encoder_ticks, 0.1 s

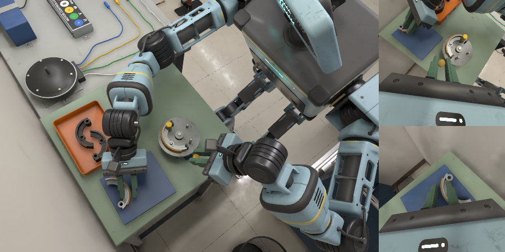R joints 106 9 -58 62 -107 66 -18, 706 31 41, 34 58 -74, 87 -49 1, 22. L joints 108 37 -51 113 -95 84 8, 521 79 151, 28 -56 -78, -89 -46 0, 17. Torso joints 320. Base. Camera 727 205 830, -32 -28 -90, -80 60 10
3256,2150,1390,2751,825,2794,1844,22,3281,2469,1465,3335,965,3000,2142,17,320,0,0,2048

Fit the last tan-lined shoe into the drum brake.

3252,2150,1388,2751,824,2790,1843,22,3281,2469,1465,3335,965,3000,2142,0,320,0,0,2048
